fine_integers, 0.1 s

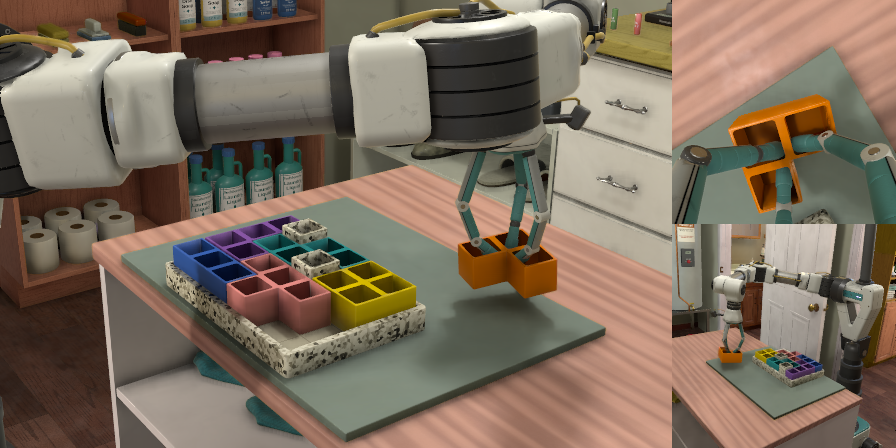R 636 -205 84, 8 0 -100, -87 -49 -7, 7, tips 0 -4 198, 12 6 199, -11 6 199. Camera -177 -1044 605, 51 77 -39, 83 -55 0
63619,-20513,8356,-26775,15655,-1107,689,0,-361,19782,1162,615,19884,-1113,627,19897

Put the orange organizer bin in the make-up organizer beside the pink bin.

62694,-20374,10654,-27839,12849,-2377,2729,0,1639,18883,-1758,-1067,18423,2020,-1172,18276
